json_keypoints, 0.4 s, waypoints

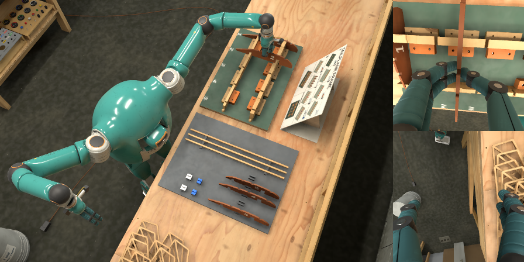R 225 -455 236, 4 3 -100, 98 18 5, 126, tips 0 -75 146, 12 74 147, -12 74 147. L 257 715 158, 9 9 -99, 30 -95 -6, 0, tips 0 9 144, 12 -7 146, -12 -7 146. Base. Camera 880 -369 1681, -35 30 -89, 73 68 -6
{"right": {"points": [220.3, -458.0, 356.2, 153.6, -467.9, 232.9, 297.2, -441.7, 239.7], "thumb": [0.0, -74.9, 145.6], "index": [11.5, 73.6, 146.7], "middle": [-11.5, 73.7, 146.7]}, "left": {"points": [246.2, 705.1, 277.0, 259.8, 705.9, 157.4, 253.8, 724.9, 158.5], "thumb": [0.0, 9.4, 144.1], "index": [11.5, -7.5, 146.0], "middle": [-11.5, -7.4, 145.8]}, "base": [0.0, 0.0, 0.000]}

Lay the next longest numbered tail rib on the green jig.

{"right": {"points": [219.5, -459.1, 356.3, 152.8, -469.0, 233.0, 296.4, -442.9, 239.8]}, "left": {"points": [217.9, 753.6, 271.0, 230.7, 755.2, 151.3, 224.5, 774.1, 152.5], "thumb": [0.0, -14.4, 130.2], "index": [11.5, 10.5, 137.0], "middle": [-11.5, 11.5, 135.9]}, "base": [0.3, -0.4, 0.000]}
